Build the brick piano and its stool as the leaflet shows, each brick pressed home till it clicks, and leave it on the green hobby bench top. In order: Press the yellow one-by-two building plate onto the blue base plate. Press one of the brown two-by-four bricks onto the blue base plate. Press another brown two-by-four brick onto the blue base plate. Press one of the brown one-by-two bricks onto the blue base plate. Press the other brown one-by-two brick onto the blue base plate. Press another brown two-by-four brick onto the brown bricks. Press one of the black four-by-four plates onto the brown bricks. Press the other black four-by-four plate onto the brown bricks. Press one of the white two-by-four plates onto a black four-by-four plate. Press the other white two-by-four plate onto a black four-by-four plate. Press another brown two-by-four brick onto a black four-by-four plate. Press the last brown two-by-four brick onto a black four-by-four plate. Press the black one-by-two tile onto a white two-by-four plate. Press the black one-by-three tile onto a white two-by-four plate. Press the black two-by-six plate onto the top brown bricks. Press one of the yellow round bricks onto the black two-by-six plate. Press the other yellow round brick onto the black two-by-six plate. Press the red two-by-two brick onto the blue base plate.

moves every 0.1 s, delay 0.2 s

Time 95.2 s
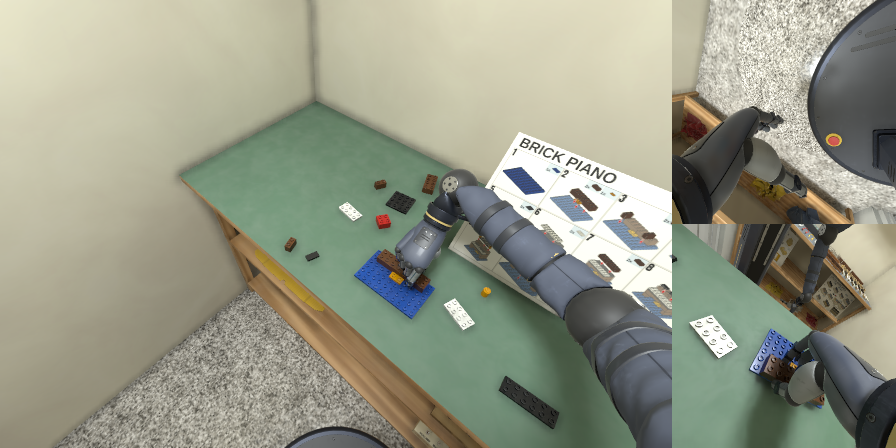C550 R545653343500600499432499426014t516527624i515567625m506545562r490543556l478541551e593601296 L434744226524566429547428449096t515512623i521394624m504394625r487393622l472396602e439626206 E498551

Rt500498500i500503500
Rt500498500i500504500
Rt500494500i500507501m500499503r500499502l500499501
Ri500509501m500499506r500497504l501497503
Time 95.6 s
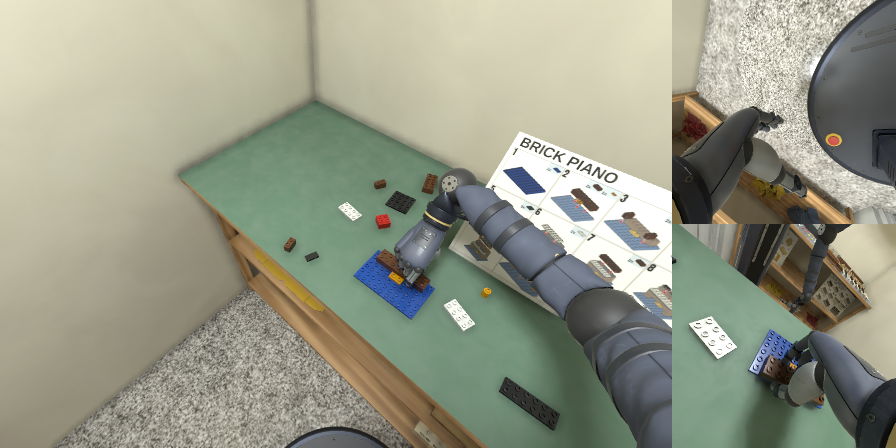C550 R545653342500600499432499427018t515524624i516568625m506545562r490543556l478541551e593601295 L434744225524566429547428449096t515512623i521394624m504394625r487393622l472396602e438626205 E498551

Ri499509500r500499505l501498505
R500500499t500499500i499508500m500500506r500499503
R500496500i499500500m500500505r500500502
R500490500t500505500i500496500m500499505r500499505l500500504
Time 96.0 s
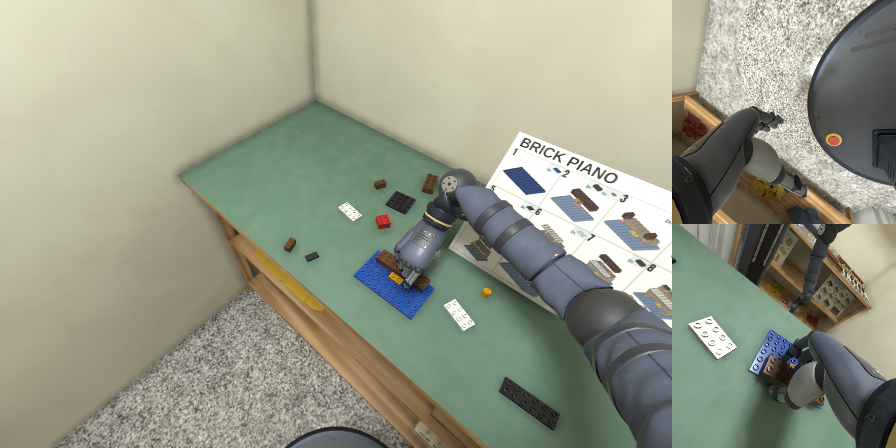C550 R545653342500600498432499427027t515519624i515577625m506544568r490541560l479539555e593601295 L434744225524566429547428449096t515512623i521394624m504394625r487393622l472396602e438626205 E498551

R500480500500504500500i500493500
R500471500500508500500
R500462500500512500500t499502500i500496500
R499456500500515500500t499499500i500499500
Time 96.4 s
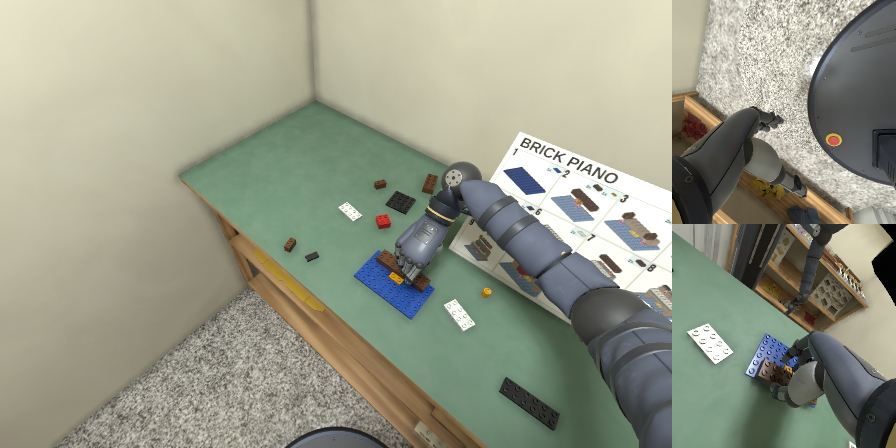C550 R545647342500600499429499429020t515523624i515573625m506543574r490540565l478539559e595600295 L434744225524566429547428449096t515512623i521394624m504394625r487393622l472396602e439626205 E498551

R499452501500517500500t500509498i501490498m500500499r500500499l501500499
R498451502500518500500t500501500i500497500m500500501r500500501l501500500
R497453502500518500500t501511498i501489498m500500499r500500499
R496456503500516501500t500497501i500503501m500501501r500500501l500500501
